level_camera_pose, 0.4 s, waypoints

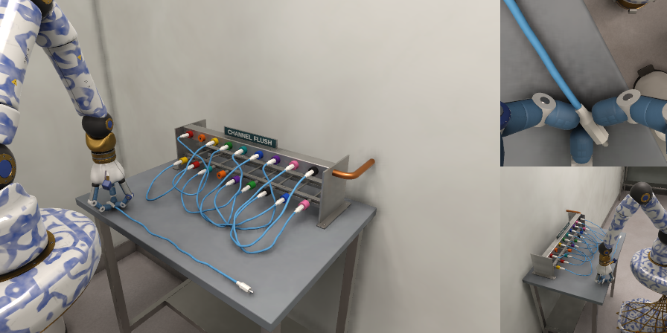R -394 507 848, 0 100 0, -99 0 16, 12, tips 0 -12 131, 14 8 132, -12 5 131. Base. Camera 511, 0 41 91, 100 0 0
R402627462500600500401500516012t500500500i500500500m500500500 B500500500

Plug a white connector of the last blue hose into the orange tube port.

R411613464501600502405501531000t500504498i492496496m506498497
